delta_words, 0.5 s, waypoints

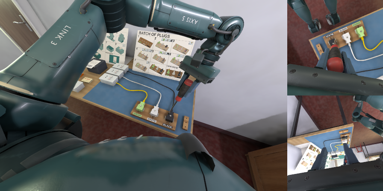R 493 237 177, -61 75 27, -39 1 -92, 44. L 159 276 267, -27 95 -17, -52 0 85, 32. Base. Head 23 49. Camera 482, 0 75 66, 100 0 0

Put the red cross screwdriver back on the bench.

R left 79 down 3 away 33 tipaway 0 L right 23 up 6 away 6 tipnear 12 ccw 60 tipleft 7 close 31 E500500
